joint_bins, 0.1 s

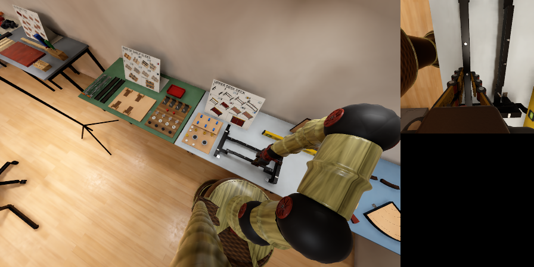R joints 8 10 55 109 -2 6 -96, 377 -46 111, 0 0 -100, 100 0 0, 17. Torso joints 428. Base. Camera 30 217 1056, 36 18 -92, 44 -90 0

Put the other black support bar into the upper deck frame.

127 132 130 126 126 125 131 0 128 128 128 128
